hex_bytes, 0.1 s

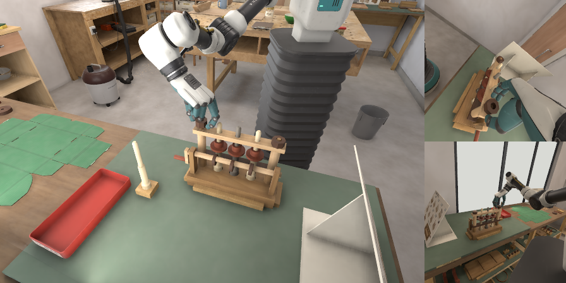R -29 367 528, 0 100 0, 88 1 -47, 40, tips 17 20 124, 24 74 126, 7 75 125, -10 41 58, -22 40 52. Base. Camera 607, 0 65 76, 100 -1 0

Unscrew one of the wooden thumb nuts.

80C80380280D807A348D78008008008008008008008008008018038308017F2800800800800
